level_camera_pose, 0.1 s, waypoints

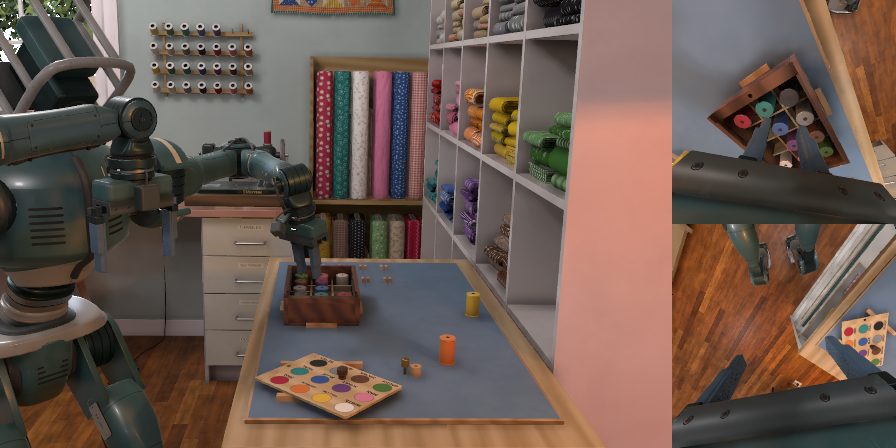R -299 293 1064, 0 100 0, 65 0 76, 110. L -52 446 1520, 15 98 15, -72 0 69, 36. Base. Camera 560, 0 22 98, 100 -1 0
R425573516500600500565500576110 L487611630515598515428500569036 B500500500

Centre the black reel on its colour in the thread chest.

L484611627503600503428500569036
